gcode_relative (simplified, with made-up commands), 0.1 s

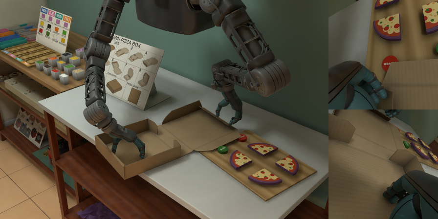R 322 68 877, 2 3 -100, -76 65 0, 96, tips 15 -10 123, 21 104 125, 5 100 125, -13 105 121. L -94 225 929, 9 -36 -93, 37 -86 37, 50, tips 15 -15 124, 21 -79 125, 4 -79 125, -13 -79 122. Base. Camera 1133 1084 1793, -62 -62 -49, -71 71 0

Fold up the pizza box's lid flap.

T1 G91 G1 X0.0 Y0.0 Z0.0 A0.0 B0.0 C0.0 S95.8
T1 M100 (middle) 0.2 1.1 -0.1
T2 G91 G1 X7.7 Y3.7 Z-1.6 A-1.9 B-0.7 C-3.4 S45.6
T2 M100 (index) 0.3 1.4 0.7
